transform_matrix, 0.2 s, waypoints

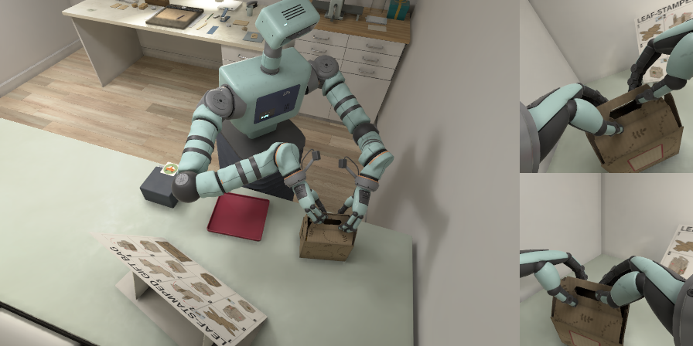R 559 -128 186, 50 50 -70, 77 -63 10, 6, tips 13 32 103, 18 49 104, 4 52 105. L 595 -86 162, -12 -42 -90, -85 51 -12, 29, tips 15 -18 107, 18 -60 105, 3 -60 106. Base. Camera 834 -521 872, -55 35 -76, 51 86 2
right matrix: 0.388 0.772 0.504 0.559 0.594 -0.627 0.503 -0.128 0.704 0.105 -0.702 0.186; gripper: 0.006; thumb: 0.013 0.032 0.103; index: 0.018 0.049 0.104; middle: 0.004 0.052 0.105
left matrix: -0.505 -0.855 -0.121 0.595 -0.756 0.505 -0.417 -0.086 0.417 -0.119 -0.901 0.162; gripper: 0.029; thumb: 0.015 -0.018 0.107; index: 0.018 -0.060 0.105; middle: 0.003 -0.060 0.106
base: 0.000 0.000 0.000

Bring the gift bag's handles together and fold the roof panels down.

right matrix: 0.389 0.771 0.504 0.562 0.593 -0.628 0.503 -0.130 0.705 0.103 -0.702 0.180; gripper: 0.000; thumb: 0.015 0.045 0.097; index: 0.017 0.041 0.101; middle: 0.004 0.046 0.103
left matrix: -0.498 -0.862 -0.099 0.594 -0.760 0.489 -0.428 -0.089 0.417 -0.138 -0.898 0.147; gripper: 0.013; thumb: 0.015 -0.023 0.106; middle: 0.003 -0.056 0.105
